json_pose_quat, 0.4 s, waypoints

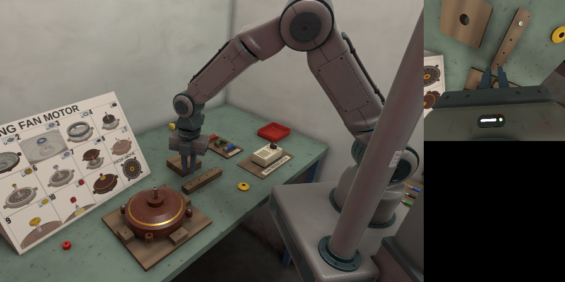R 276 454 78, 0 0 -100, -40 -92 0, 14. Camera -416 515 590, 85 -16 -51, -16 -99 5
{"arm": {"position": [0.276, 0.454, 0.078], "rotation": [0.001, 0.979, -0.205, -0.001], "gripper": 0.014}}

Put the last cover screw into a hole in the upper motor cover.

{"arm": {"position": [0.325, 0.362, 0.057], "rotation": [0.002, 0.996, -0.090, -0.005], "gripper": 0.013}}
